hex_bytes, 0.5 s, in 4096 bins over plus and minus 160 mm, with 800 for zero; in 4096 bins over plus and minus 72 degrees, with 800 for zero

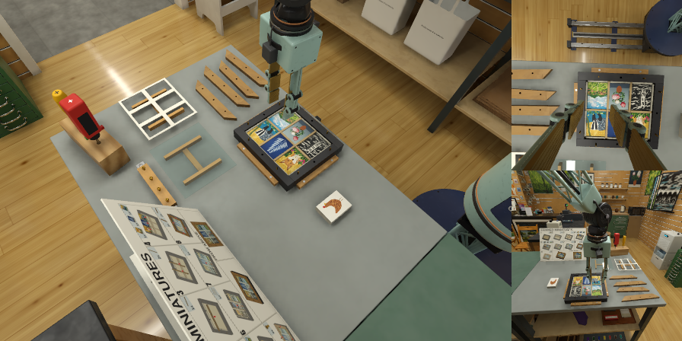R 76 658 601, -1 100 -1, 55 0 -84, 59. Base. Camera 1583, 1 86 51, 100 -1 0

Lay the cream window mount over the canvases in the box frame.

2C48B678B806807C06DA6800800800
